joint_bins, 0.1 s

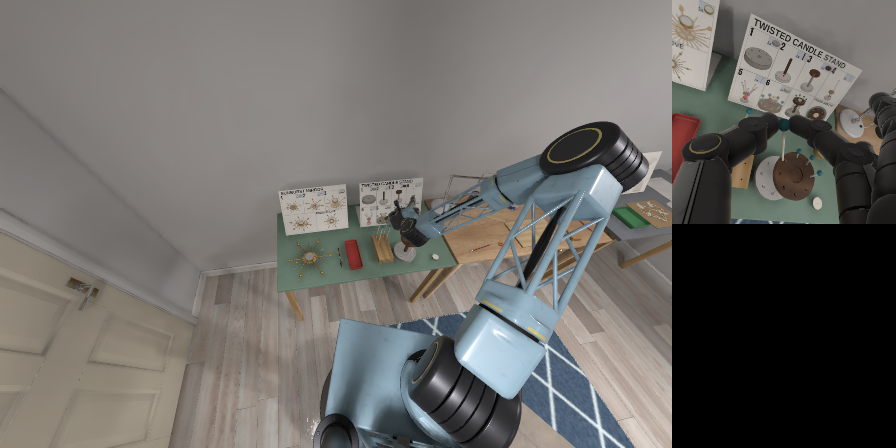R joints 31 59 36 127 3 -52 27, 759 53 1180, 81 13 -56, 39 -85 36, 8, tips 0 -17 175, 30 95 176, 0 14 177, -30 95 176. Torso joints 863. Base. Camera 13 218 2011, 60 11 -79, 18 -98 0

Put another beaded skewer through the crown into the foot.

128 129 126 127 125 128 126 0 128 128 128 128 128 128 128 128 128 128 128 128 128 128 128 128
